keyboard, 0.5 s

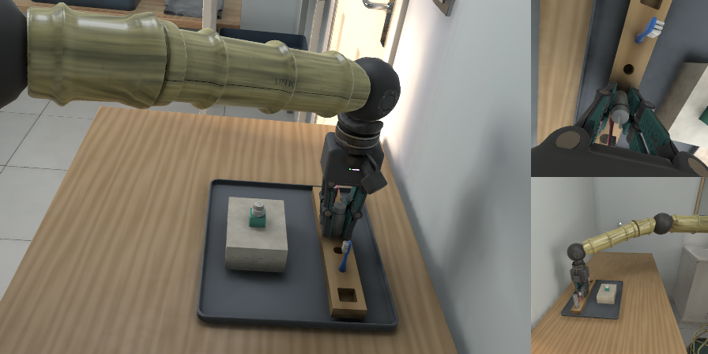R 169 537 669, -1 100 0, -100 -1 -3, 21. Base. Camera 582, 6 57 82, 99 -10 0

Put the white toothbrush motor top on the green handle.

> a15 r51 s1 x21
